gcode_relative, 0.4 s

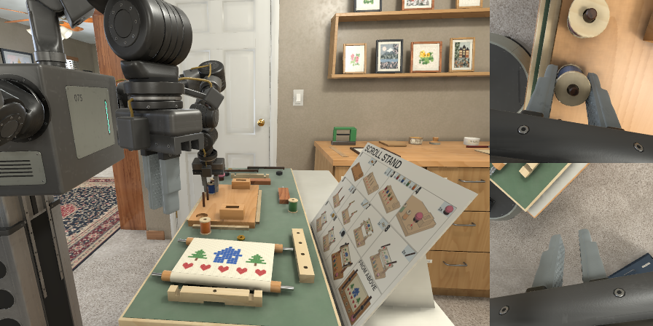R 401 -399 264, -1 0 -100, 79 -61 0, 18. L 416 228 61, 4 26 -97, 99 -14 0, 31. Base. Camera 490 -741 399, 5 97 -24, 100 -6 -1

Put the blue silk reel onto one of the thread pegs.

T2 G91 G1 X-0.6 Y0.4 Z-1.3 A0.0 B0.0 C0.0 S41.9
